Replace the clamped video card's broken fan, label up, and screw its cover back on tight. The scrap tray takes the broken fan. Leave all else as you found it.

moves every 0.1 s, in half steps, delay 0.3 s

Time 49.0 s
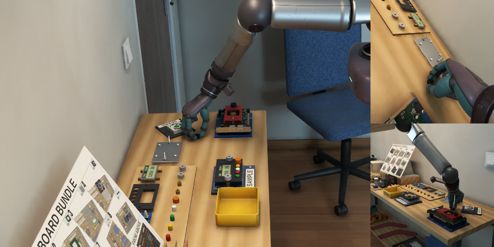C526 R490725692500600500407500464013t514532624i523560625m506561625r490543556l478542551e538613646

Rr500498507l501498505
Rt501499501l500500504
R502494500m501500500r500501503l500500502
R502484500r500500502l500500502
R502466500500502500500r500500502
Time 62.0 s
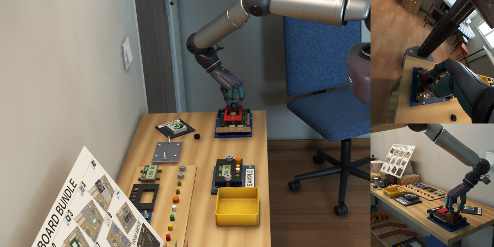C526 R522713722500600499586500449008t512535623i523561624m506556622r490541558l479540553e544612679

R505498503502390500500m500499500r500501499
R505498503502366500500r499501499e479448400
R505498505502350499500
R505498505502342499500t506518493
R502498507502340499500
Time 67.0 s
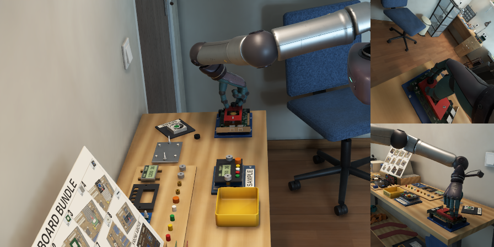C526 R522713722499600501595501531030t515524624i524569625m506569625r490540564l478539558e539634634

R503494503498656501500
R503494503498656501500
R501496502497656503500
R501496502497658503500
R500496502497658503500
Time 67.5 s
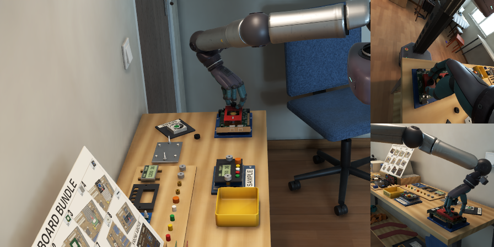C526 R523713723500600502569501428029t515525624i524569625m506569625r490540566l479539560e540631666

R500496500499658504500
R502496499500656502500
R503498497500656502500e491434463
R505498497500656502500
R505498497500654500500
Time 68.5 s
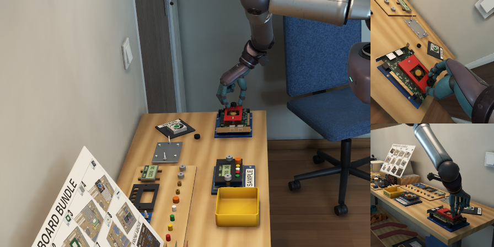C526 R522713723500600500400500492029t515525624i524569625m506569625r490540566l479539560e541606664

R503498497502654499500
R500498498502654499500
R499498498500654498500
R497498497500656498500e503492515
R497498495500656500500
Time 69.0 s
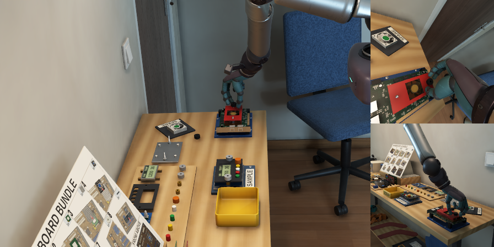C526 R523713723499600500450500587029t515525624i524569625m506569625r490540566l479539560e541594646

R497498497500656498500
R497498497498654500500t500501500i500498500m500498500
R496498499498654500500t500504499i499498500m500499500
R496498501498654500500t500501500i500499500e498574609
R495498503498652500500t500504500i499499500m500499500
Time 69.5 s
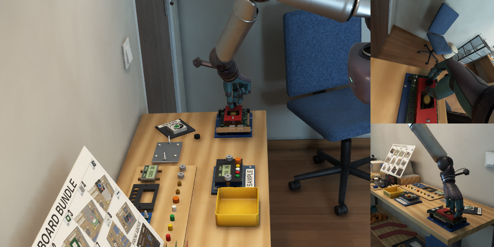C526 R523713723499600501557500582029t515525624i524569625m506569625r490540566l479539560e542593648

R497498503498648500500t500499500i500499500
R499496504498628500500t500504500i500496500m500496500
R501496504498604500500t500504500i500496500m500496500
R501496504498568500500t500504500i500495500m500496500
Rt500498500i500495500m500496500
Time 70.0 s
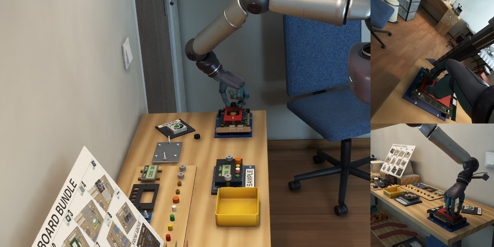C526 R522713722500600501599500486024t515528624i523566625m506567625r490540566l479539560e541607668

R501498504500514502500i500496500m500496500
Rt501503500i500499500m500500499
Rt501511498i499497499m500498499r500500498l500500499
Rt502518495i499494497m500495497r500500497l500500497
R500500502500492500500t501512497i499495498m500496499
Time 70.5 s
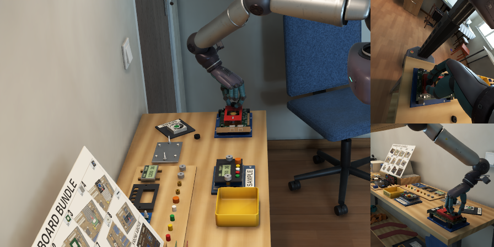C526 R523713723500600500586500449017t515528624i524560626m506560625r490540566l479539560e545612679

R502500500500472500500t501510497i499495498r500500497l501500497
R502498499500442500500t501511497i499494498r500500497
R502498499500408500500m499496498l501501498
R502498499502378500500t501512496i499493498m499495498r500500497l500501498
R502498499502360500500l500500498
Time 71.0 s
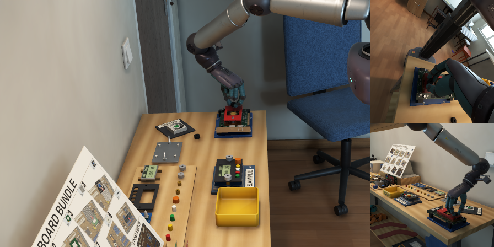C526 R522713723500600500590500456012t515533624i523560625m506560624r490540562l479540556e544612679

R502498499502350500500t501513496i499493498m500495499r500501497l500500498
R502498499500346498500t501515495i499492497m500494498l500501498
R502498499500344498500t501518494i498491497m500493497l500501498
R502498499502344499500r500501499e514440427
R504498499502344500500l500501499
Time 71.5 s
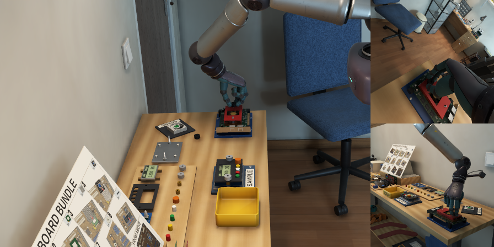C526 R522713723499600500590501544011t515533624i524559625m505559624r490540558l479540553e540602660

R504498499500344500500r499501499
R504498499500344500500
R504498499500344500500
R504498499500346502500i499492497r500502499e484548517
R506498501500346502500
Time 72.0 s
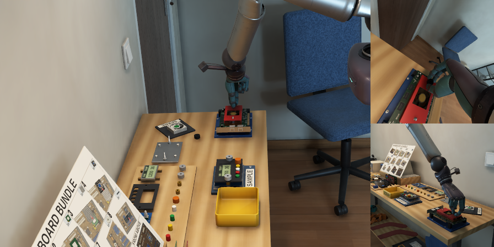C526 R522713723500600500498500600010t515533624i523559625m505558624r490542556l478542551e543591645

R504498501500346502500
R504498501500344502500e493562595
R503498503500344502500
R503498503498344501500
R503498503498344501500
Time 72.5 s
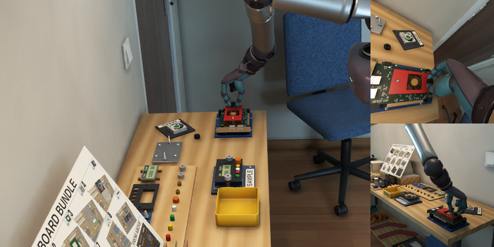C526 R523712723501600501409501542010t515534624i524559625m505559624r490543556l478542551e540598650

R503498503498344501500e510574577
R501498502498346500500
R501498502498346500500
R502498500498346500500
R502498500498344500500
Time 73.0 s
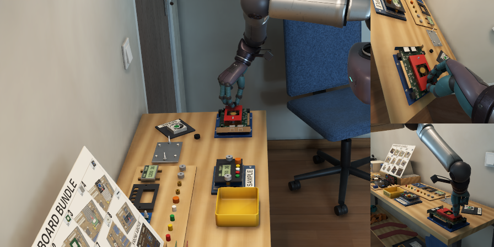C526 R523712723500600501423500436010t515534624i524559625m505559624r490543556l478542551e541611669

R500498500500344500500
R500498500500346500500
R500498498500346500500t500517494
R500498498500346498500t499513496i499493498m500494498
R500500498500344498500t499511496i499494498m501495498
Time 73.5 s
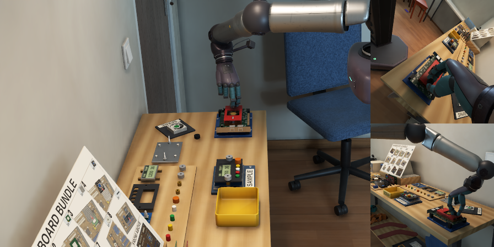C526 R522712723499600500525501403010t515534624i524559625m505559624r490543556l478542551e543625675

R500500498500344498500t500512496
R501498496500344498500t501514495i498493498m500494497
R500498498500344500500t501517495m500493497e498520331
R502498499500344500500t501518494i498492497m499492497
R503498497500344498500t501517494m500492497
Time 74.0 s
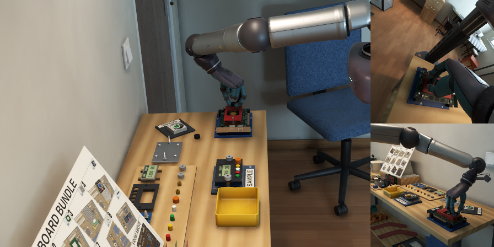C526 R522712723499600500598501480011t514533624i524559625m506560624r490543556l478542551e539632657

R503498497502348499500
R505498497502362499500
R504498499502374500500t501516494
R504500499501392502500t500508498i499496499m500496499
R506500499503408503500t500499500i500501500m499500500
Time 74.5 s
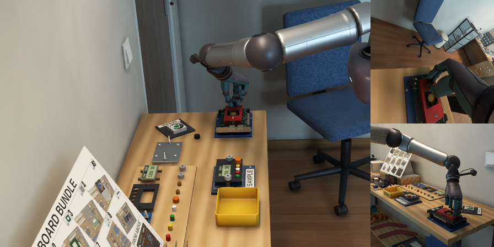C526 R522712722500600499561501579010t514534624i523560625m506560624r490543556l478542551e540633625

R506500499503450503500t500497500i500502500m500502500e495406538
R504500499502500500500t500496500i500504500m500504500
R502500500500550500500t500493500i500507500m501509500r500498502l500499502
R500498500500586500500i500508500r500499504l500499503
R500496500502610500500i500505500m500504500r500498507l501498505
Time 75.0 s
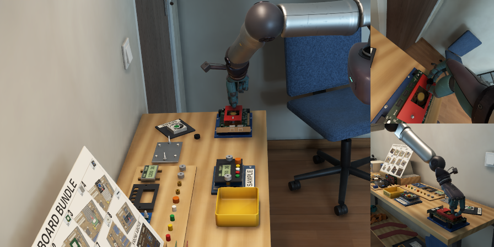C526 R523712722500600500501500600015t515532624i524562625m506561624r490543556l478542551e540612623

R501498502502628500500t500498500i500501500m500501501l501499503
R503498505500644498500r500500504l501498504
R503500505500652498500r500500502
R503498505500656498500r500500502l501499503
R505498503498656500500r500500502l500500502
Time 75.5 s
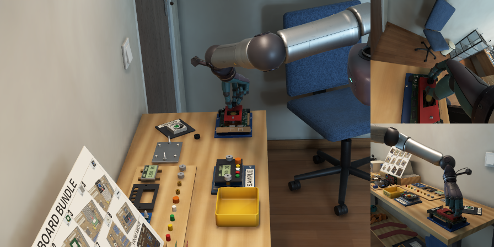C526 R522712722499600500563501578029t515525624i524569625m506569625r490541562l478540556e541631620

R505496503498656501500r500500502
R503496505498656501500r500499501
R503496505498658501500
R501494504498658501500
R501494502497658503500
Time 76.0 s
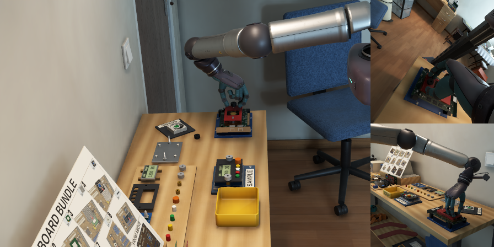C526 R522713723500600501598501478029t515525624i524569625m506569626r490541566l478539559e538633650

R500496500497656503500
R500496500497658503500
R500496500499658504500
R502496500499658504500
R502496499500656502500
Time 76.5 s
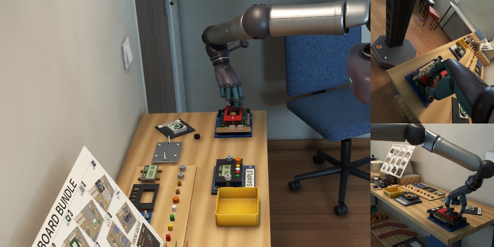C526 R523713723501600501523501403029t515525624i524569625m506569626r490540566l478539559e542627673

R502498499500656502500e490430454
R503498497500656502500
R505498497500656500500e489436425
R505498497500654500500
R505498497500654500500e494442400
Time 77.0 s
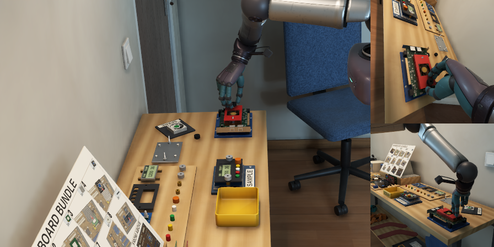C526 R522712723500600500421500439029t515525624i524569625m506569626r490540566l478539559e542614671

R505498497500654500500
R505498497500656500500
R503498497502656499500
R501498496502656499500
R501498496502654499500
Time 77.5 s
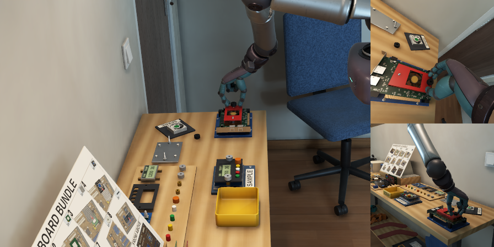C526 R523712723500600499410500545029t515525624i524569625m506569626r490540566l478539559e540600654

R499498498500654498500e507478504
R499498498500654500500
R497498497500656500500e494524544
R497498497499656498500
R494498499498656500500
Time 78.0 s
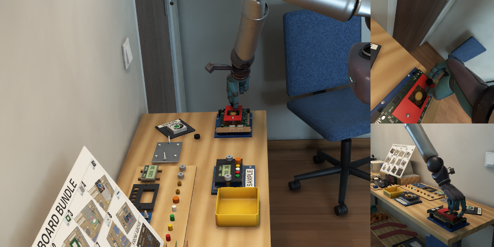C526 R523712723499600500502500600029t515525624i524569625m506569626r490540566l478539559e543591644

R496498499498654500500
R496498501498652500500t500501500m500499500
R498498501498650500500t501506499i500497500m500496499r500500499l501500499
R497498503498642500500t500501500i500499500m500499500r500500501l501500500
R499496506498620500500t501508498i500496499m500496498r500500499l500500499
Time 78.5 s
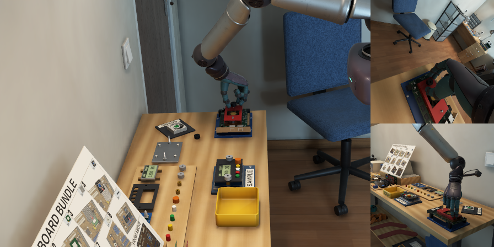C526 R523713722499600501591500541029t515525624i524569625m506569626r490540566l478539559e541599656

R499496506498590500500t500498501i500501500m500501500r500500501l500500501
R501496504498554501500i500501501
R501498504i500501501
hold
R500500502500502500500
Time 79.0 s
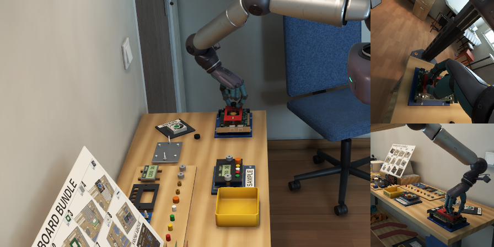C526 R522712722501600500589500455023t515529624i524566625m506566624r490540566l479539559e544611676

hold
hold
R502498500t500503500i500498500
Rt500506500i500494500m500496501
Rt500506500i500494500
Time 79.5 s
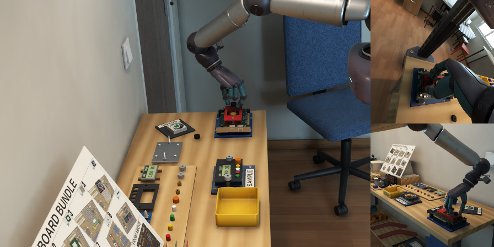C526 R522712723500600500586500449026t515526625i524567626m506567625r490540566l479539560e545612679

Rt500506500i500494500m500495500
Rt500501500m500494500
Rt500506498i500497499m500497499r500500499l500500499
Rt501511496i499495497m500496497r500500497l500500497
Rt501514495i499494497m499496497l501500497
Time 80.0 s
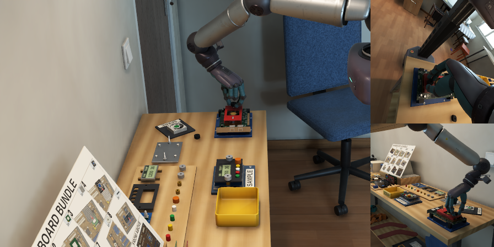C526 R522712723500600500586500449015t515532625i524561626m506563626r490540566l479539560e545612679

Ri499493498r500500497
R502498499500486500500t501513496m500494498r500500497l501501497
R502498499500462500500t501513496i498492498m500494498r500500497
R503498497500428500500t501514496r500500497
R503498497500396500500r500500497l500500498
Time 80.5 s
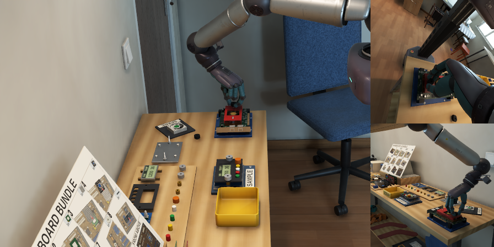C526 R522712723500600500586500449012t516534624i524560625m506561625r490540563l479539557e545612679

R503498497500370500500t501516495i499492497l500500498e479446400
R503498497500354500500t501518494i499491497m500493497r500501497l500500498
R503496497500346500500t501520493l500501498
R503496497502344500500i498491497
R505496497502342499500r499501499l500501499
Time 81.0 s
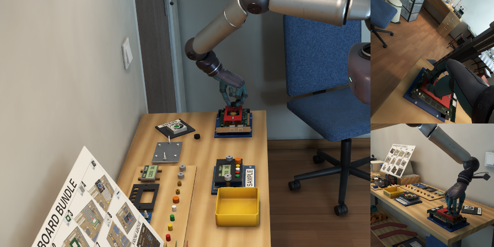C526 R522712723499600500600501510011t516533624i524559625m506561625r490540559l479540553e541607668

R505496497502342499500l500501499
R505498497502342499500
R506498499500344500500r500502499
R506498499500344500500e496510481
R506498499500344500500
